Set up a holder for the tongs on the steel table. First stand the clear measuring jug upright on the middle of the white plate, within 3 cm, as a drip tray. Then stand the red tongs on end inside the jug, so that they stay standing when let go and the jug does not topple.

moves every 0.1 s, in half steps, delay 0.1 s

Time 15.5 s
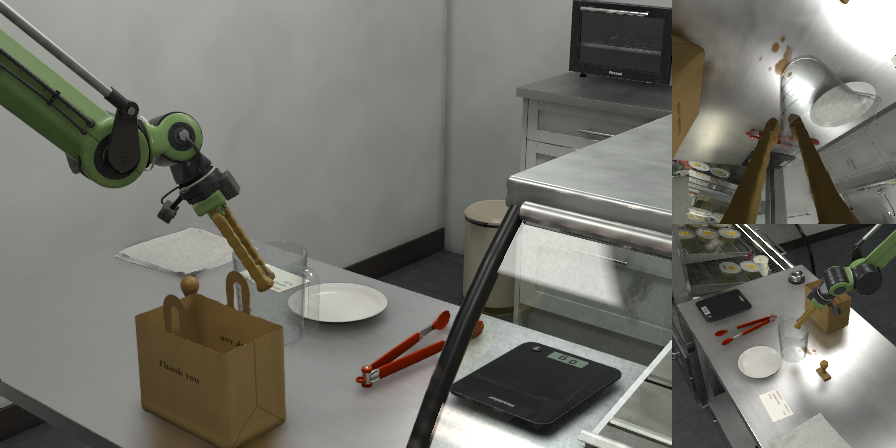C519 R468661649550587498502500600010e339523597

hold
hold
hold
hold
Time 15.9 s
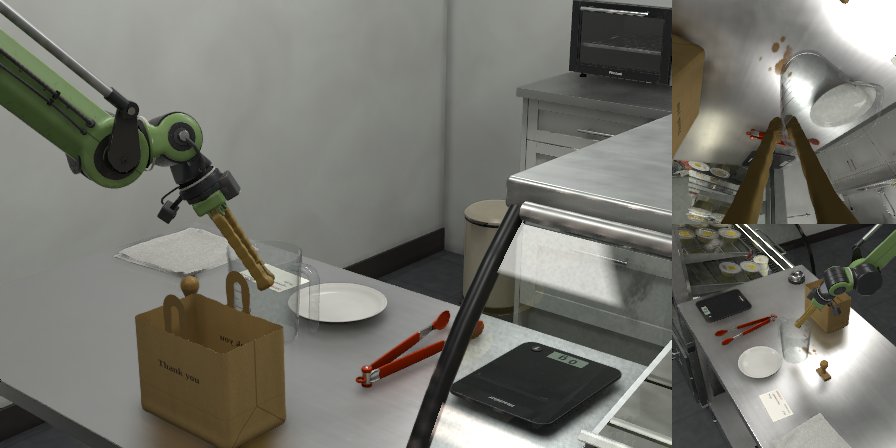C519 R468661649550587499502500600002e339523597

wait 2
R498492502
R498480502
R498464502
R503450506
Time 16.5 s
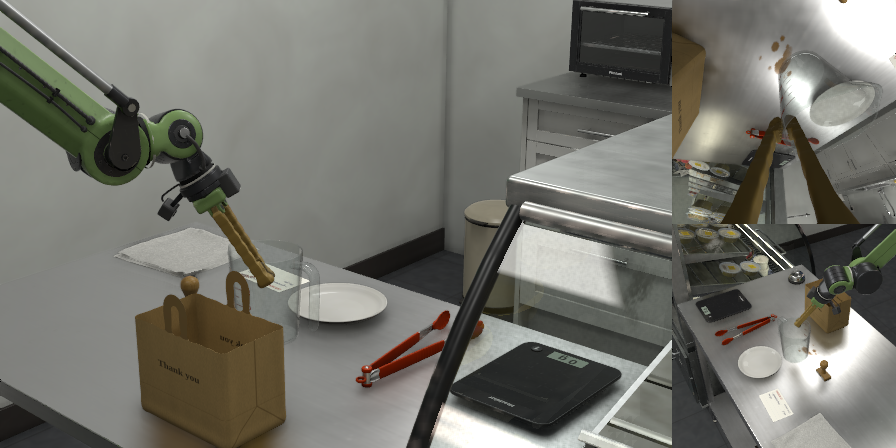C519 R468660649550587498502500600002e338522596

R520446520
R540452536
R558476552
R567498561502500498500
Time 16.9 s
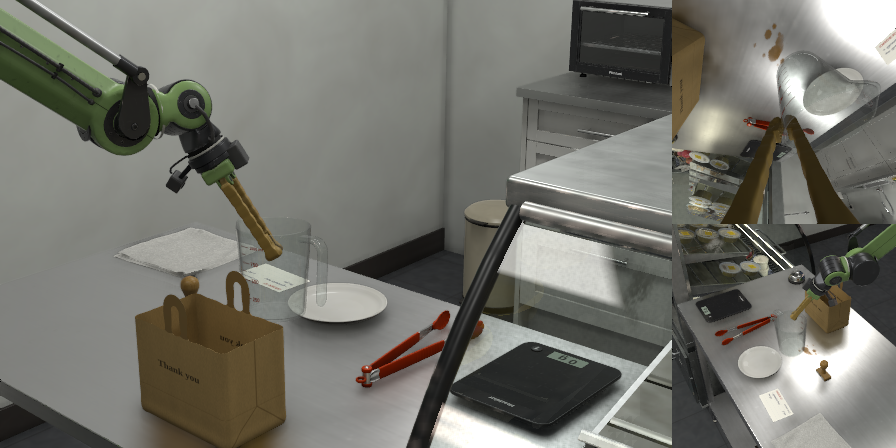C519 R473649653549587498503501600002e337521596

R569508563
R565508557
R554504548
R541504540
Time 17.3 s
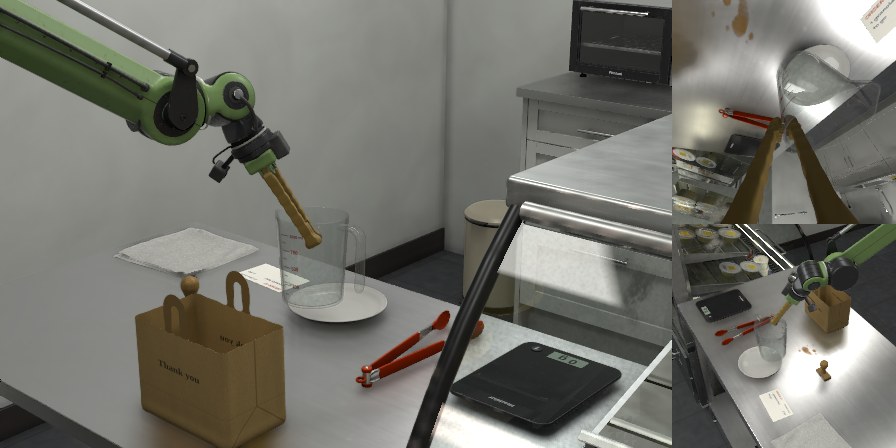C519 R489650665550587498503501600002e348530604

R525502527
R514500519
R505498509
R500496504
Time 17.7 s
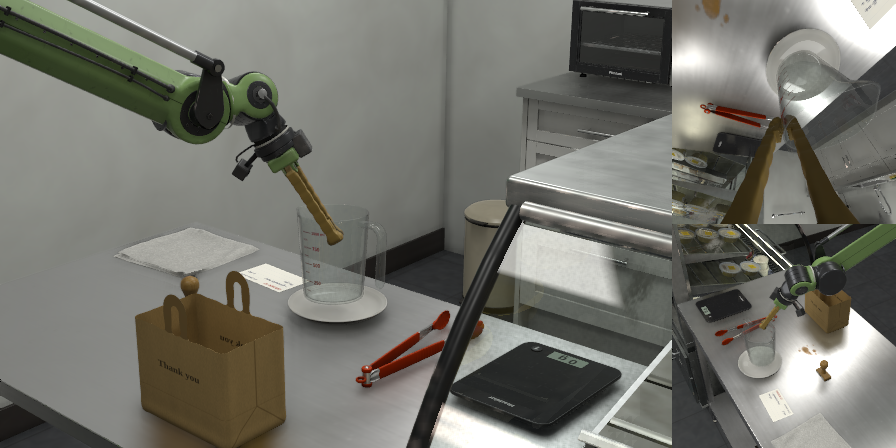C519 R496652671550587498503501600002e353536608

R498496500
R498498500502500500500
hold
hold
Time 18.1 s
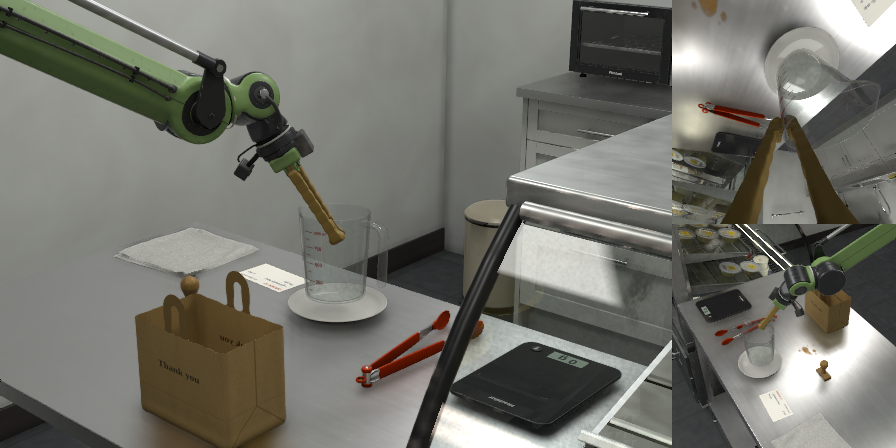C519 R496652672550587499503500600002e353536608

R496504502504500498500
R496514502506500497500
R498526502510500497500
R500534502511500495500
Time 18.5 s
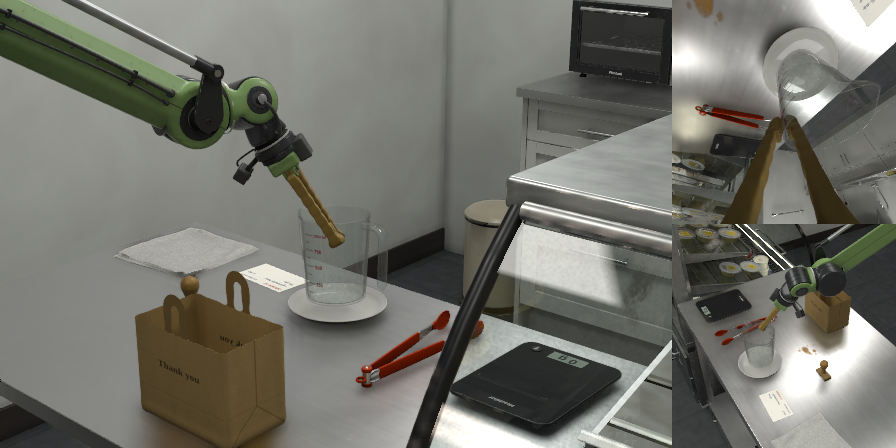C519 R496653672551586500503498600002e353536608

R500528500508500497500
R498516500504500500500
R496506502
R496502502500500500540
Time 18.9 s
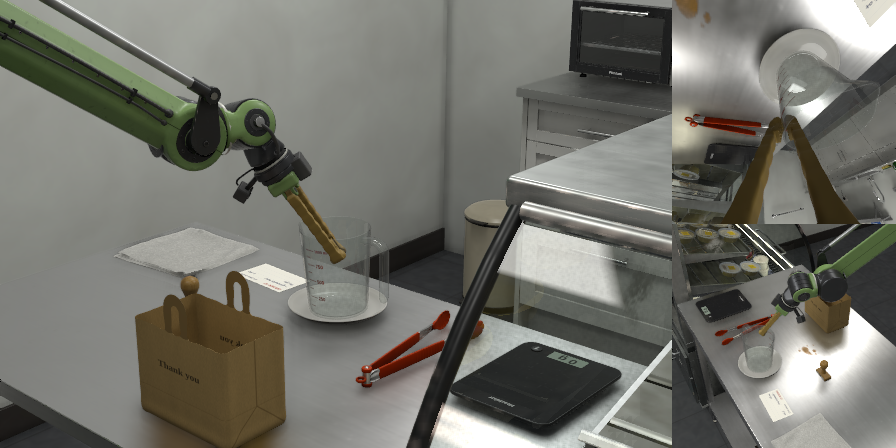C519 R497660672553585505502492600002e355537608

R498502502500500500540
R498502502500500500540
R498500502500500498540
R498498502500500498537
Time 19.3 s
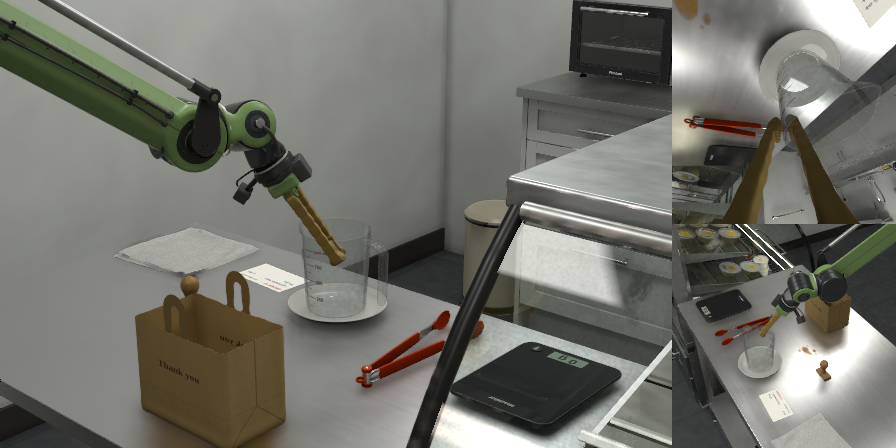C519 R496660672553585506503492600011e355537608

R498498500
hold
hold
hold
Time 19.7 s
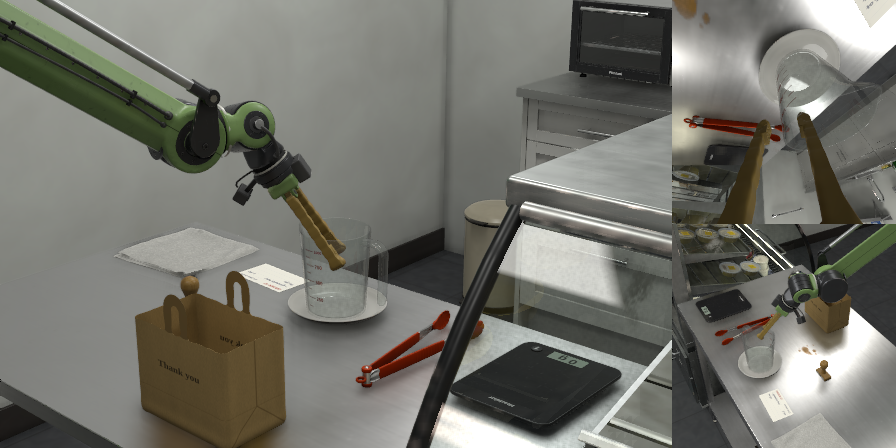C519 R496660672553584506502492600046e355537608

hold
hold
hold
R496490502500500500510
R494476503
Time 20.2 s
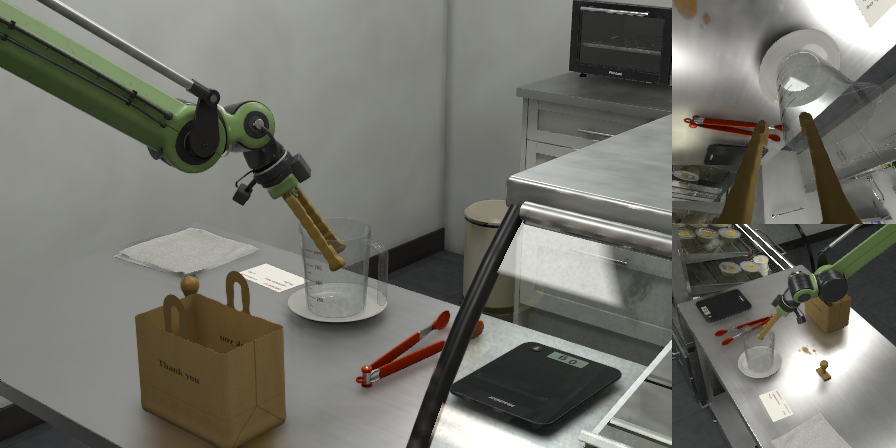C519 R496660672553584506502492600048e355537608

R490456501
R490442499500498500500
R498442486498490502500
R511454469494478505500
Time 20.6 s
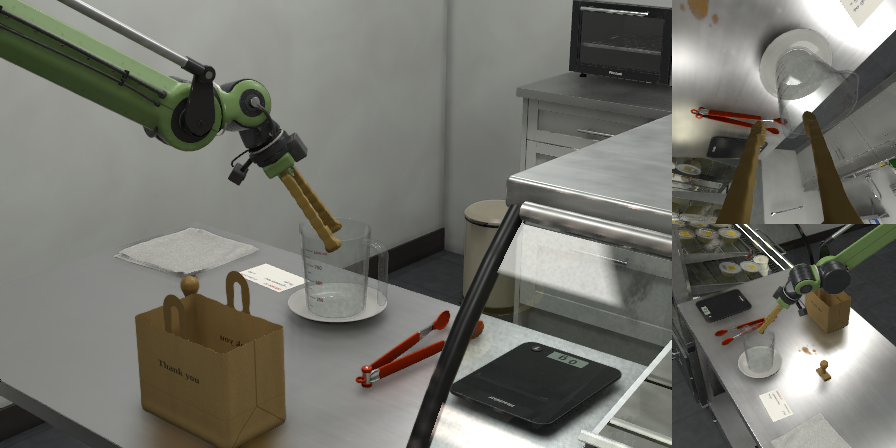C519 R495650671553585506501492600058e351533606

R523484455494470505500
R529512450494466505500
R533532450493466507500
R535538450493466507500
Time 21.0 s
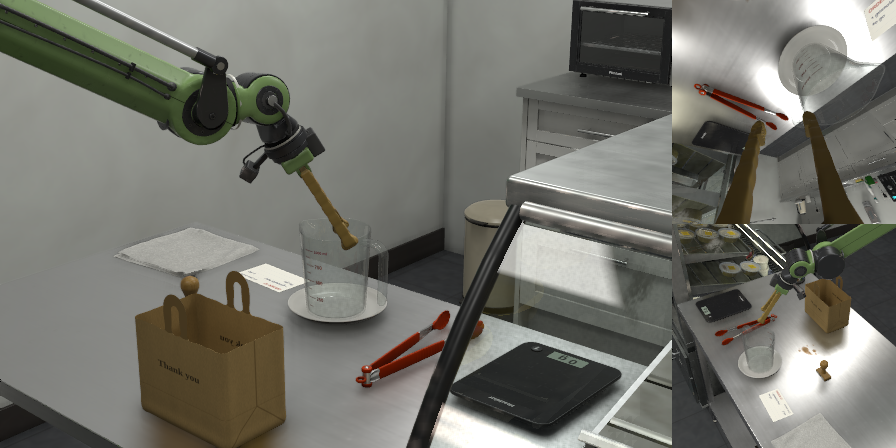C519 R500648661547587514478496598058e352531599

R535540450493464507500
R535544450493464507500
R533546450493464507500
R533544450493466507500
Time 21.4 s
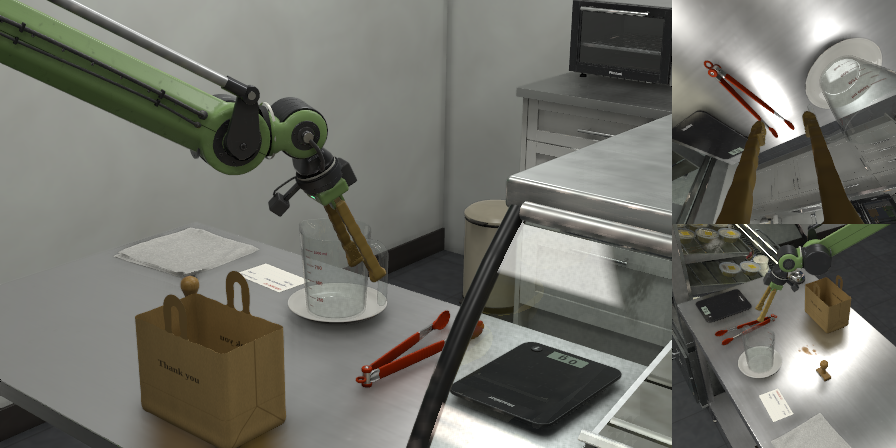C519 R508658650537590521453499588058e362537595

R530542448493466507500
R529542450493466507500
R523536457494470505500
R518528466494476505500
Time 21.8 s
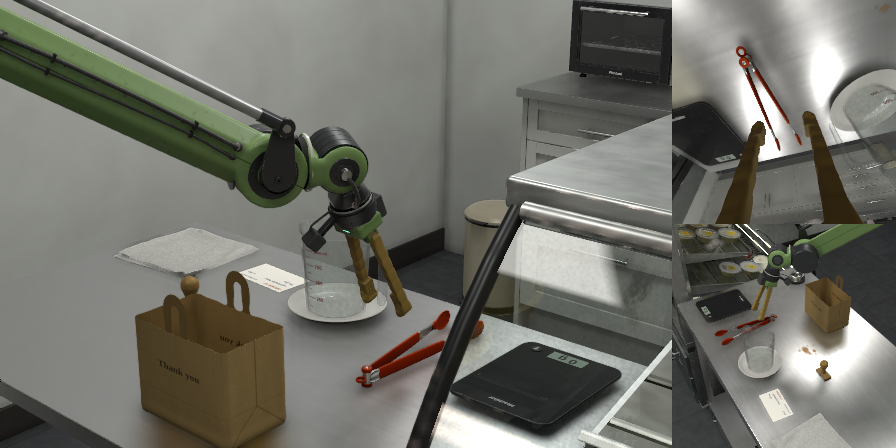C519 R515668638527593525432500573058e372545590

R511518477496484502500
R506512485498492500500
R501504494498496500500
hold
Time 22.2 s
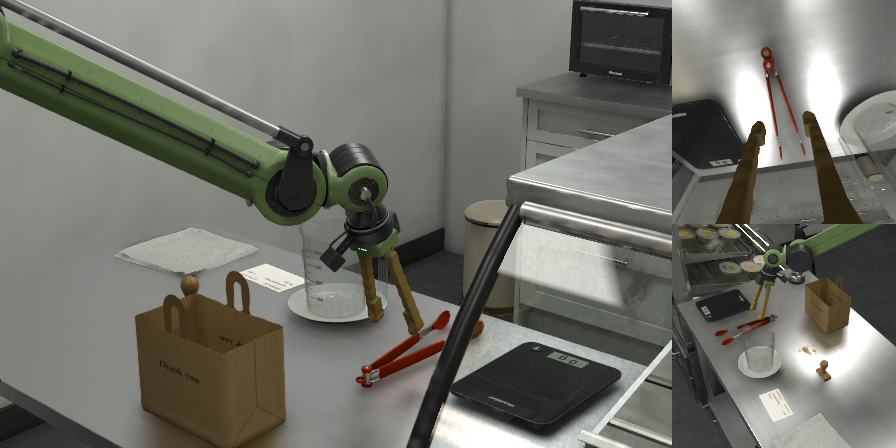C519 R518672633523594526424500565058e378550588

hold
hold
R500506504
R503518506
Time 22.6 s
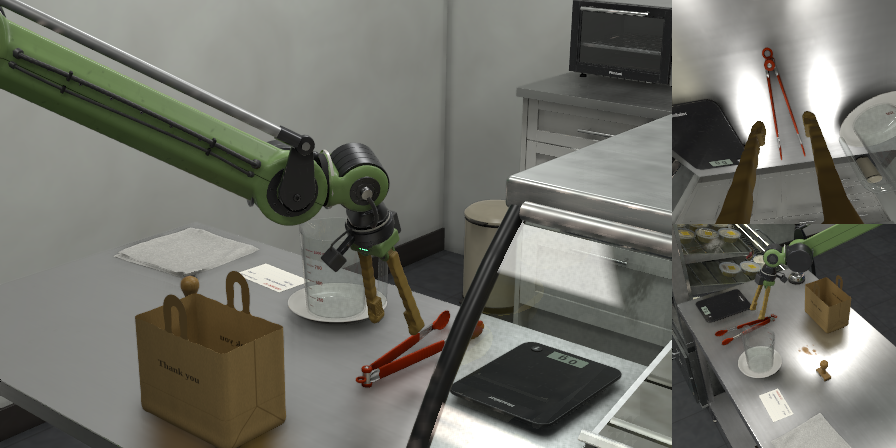C519 R518672633522594526424500565058e378550588

R505534508
R507546509
R507548511
R505540511
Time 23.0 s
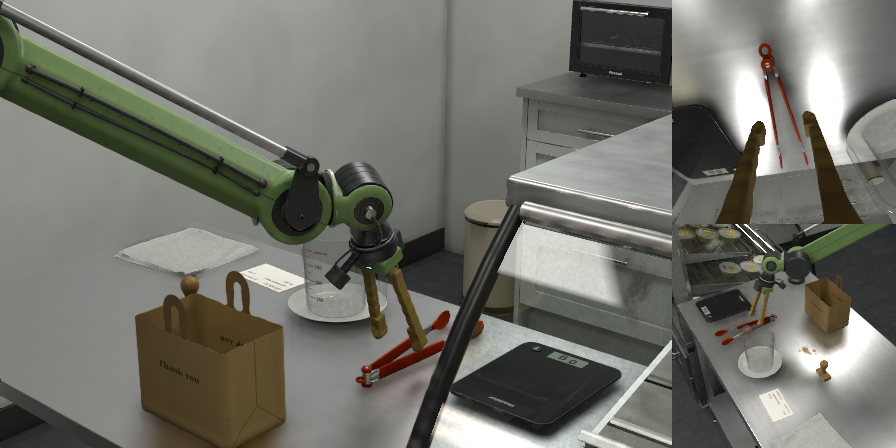C519 R520680635522594526424500565058e381555589

R505528508
R503518506
R500510504
hold
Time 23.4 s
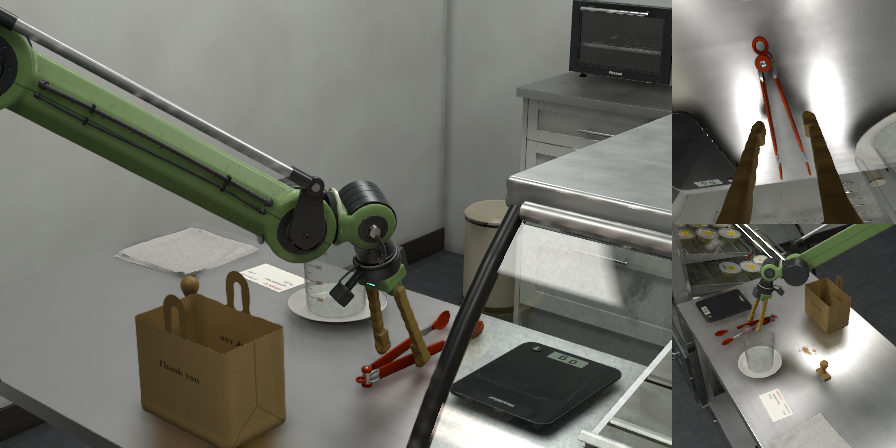C519 R521687636522594526424500565058e384559590

hold
R498496500500500500460
R498498502500500500460
R498498502500500500460
hold
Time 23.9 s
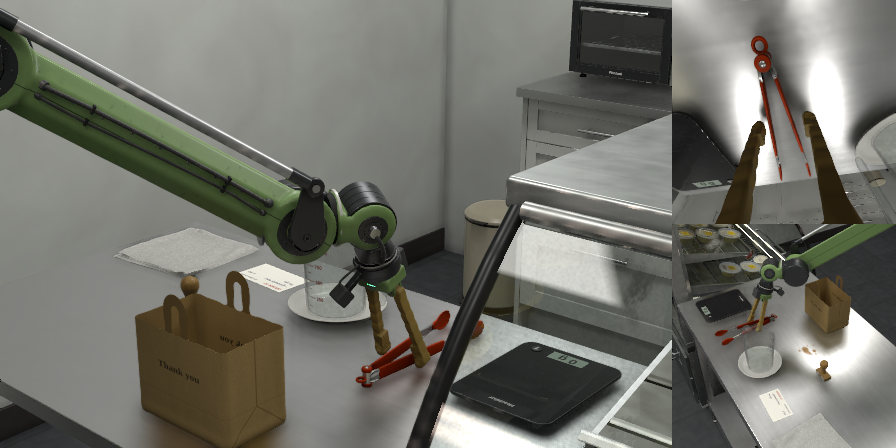C519 R521687636522594526424500565056e384560590

R498498500500500500460
R500498500500500500460
R500498502500500500462
R498498502
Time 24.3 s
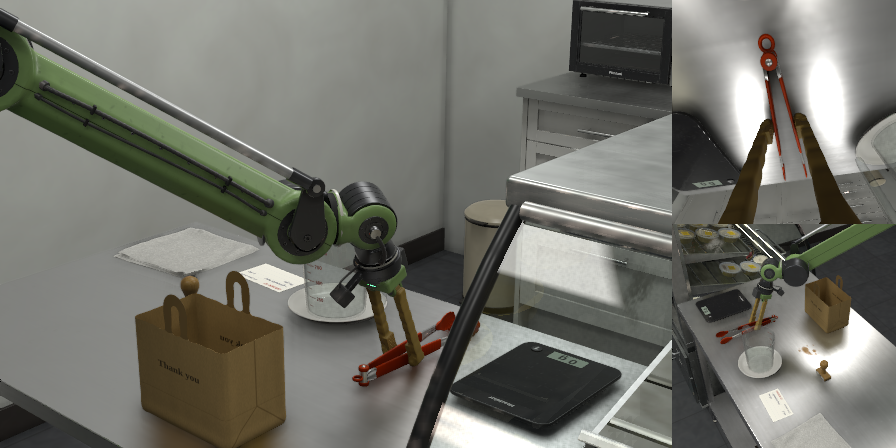C519 R521687636522594526424500565028e384560590

hold
hold
hold
hold
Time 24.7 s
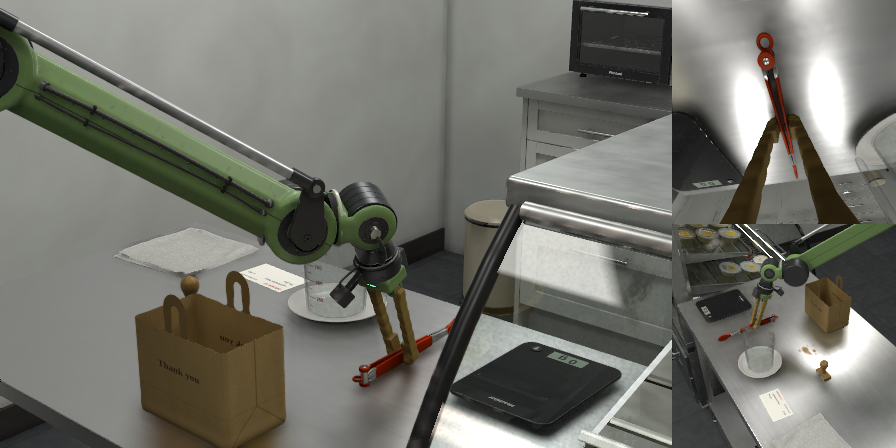C519 R521687636522594526424500565011e384560590

hold
hold
R498488500
R498476502
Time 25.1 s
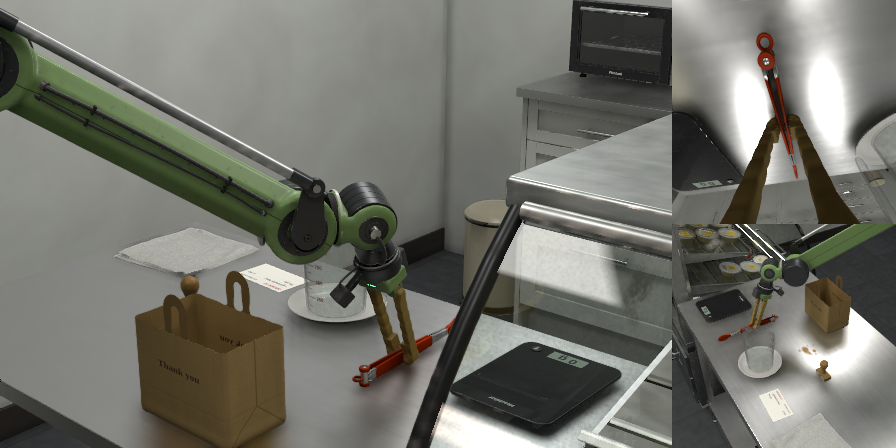C519 R521687636522594526424500565011e384560590

R498456502
R499436506498496498500
R497418512493486495500
R496408519489480493500
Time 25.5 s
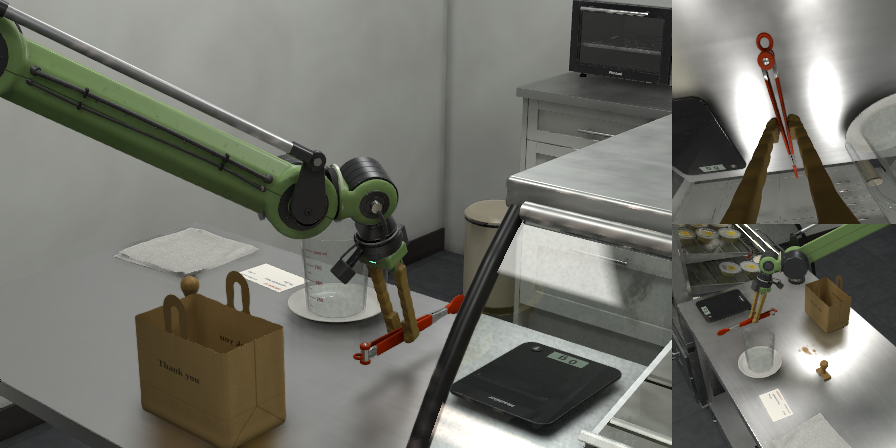C519 R521676637522594525422501563011e382556590

R495416523485474492500
R495428527483470492500
R495440529483470492500
R497446527483470490500
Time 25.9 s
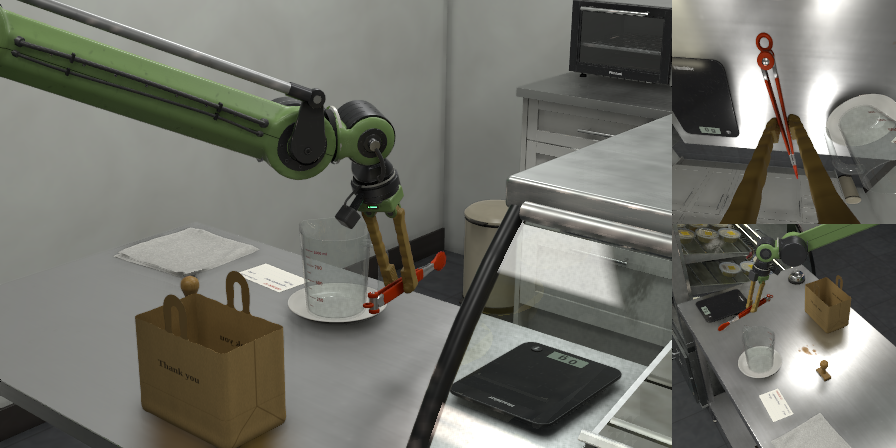C519 R520659642522596519411512544011e376550592

R497448527485470490500
R495450529485470492500
R495450527483470492500
R495450527483470490500
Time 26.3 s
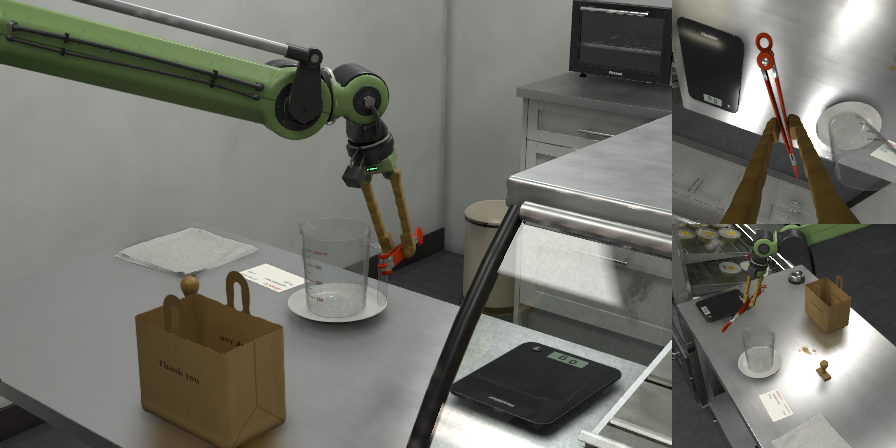C519 R520648647525596512405522521011e373548596

R495448529483470490500
R497448527483470492500
R497450528483470492500
R497450527483470490500
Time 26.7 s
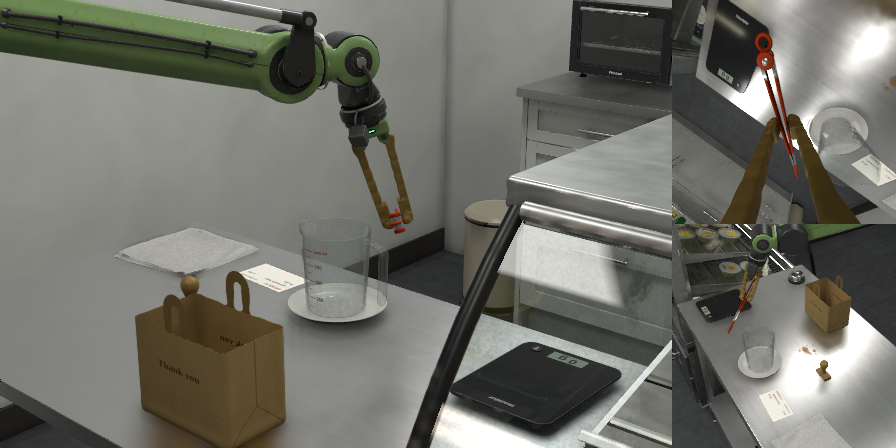C519 R519637653529596505404529494011e370546599

R495450527485470490500
R495452527485470492500
R497458523485474494500
R496466519489480495500
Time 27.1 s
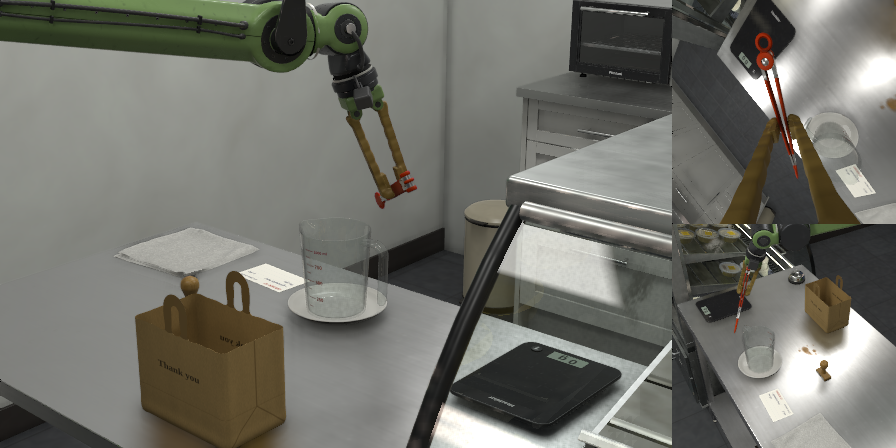C519 R519626658534594501411532469011e367544602

R498476514493486495500
R497484510496492496500
hold
R498496502
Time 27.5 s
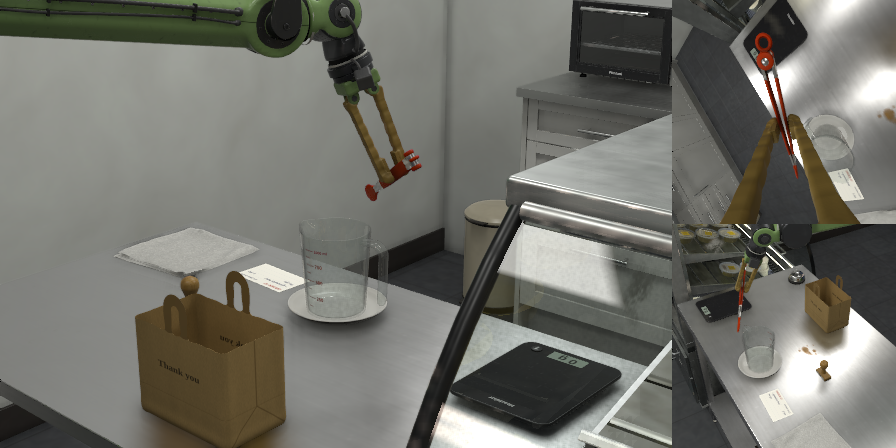C519 R519622661536593499415533459011e365543603

hold
hold
R498498504498496498500
R497494506496494498500
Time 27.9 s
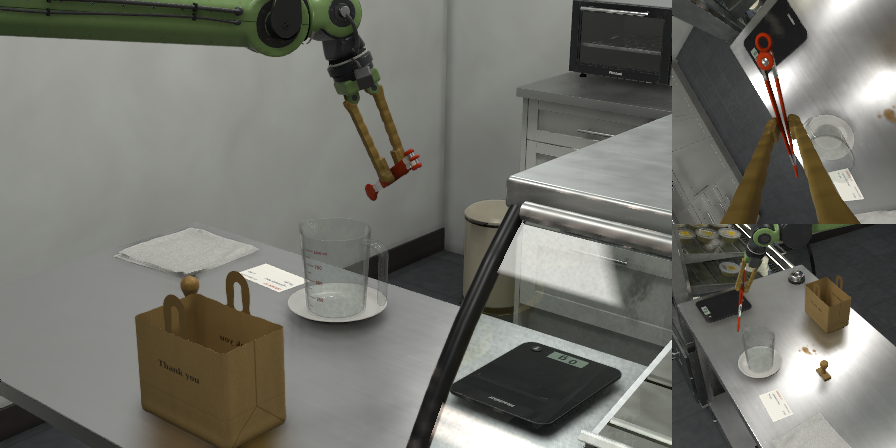C519 R519622661537593499415533459011e365543603

R495490513494488497500
R496488519491482495500
R497486523487476493500
R497484527485472492500
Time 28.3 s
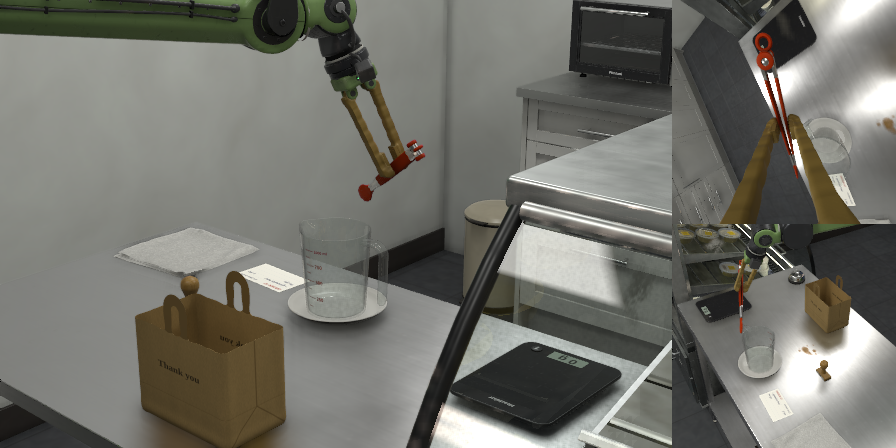C519 R519620663539592498421533448011e364543604

R495482529483472492500
R495480527483470492500
R497482528483470492500
R497482528483470492500
